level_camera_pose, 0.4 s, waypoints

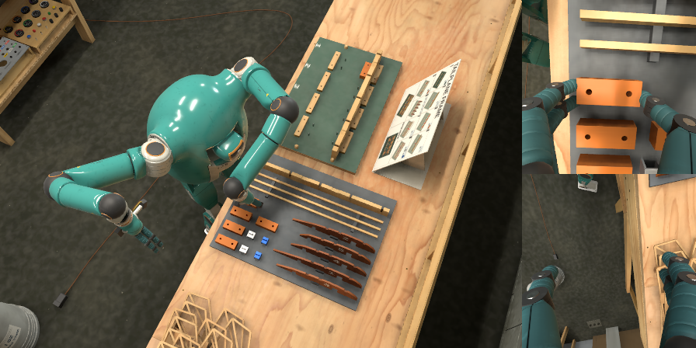R -470 1445 528, 5 100 -1, 84 -5 -55, 126, tips 0 -75 146, 12 74 147, -12 74 147. L -145 1652 733, 11 97 23, 91 0 -42, 72, tips 0 45 145, 12 -44 147, -12 -44 147. Base. Camera 1681, -5 89 45, 100 6 0
R383861382505600499584495445126t500500500i500500500m500500500 L464913433511597523591500458072t500500500i500500500m500500500 B500500500

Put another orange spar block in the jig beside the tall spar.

L464908434511597523590500457058t500485499i500514499m500514499
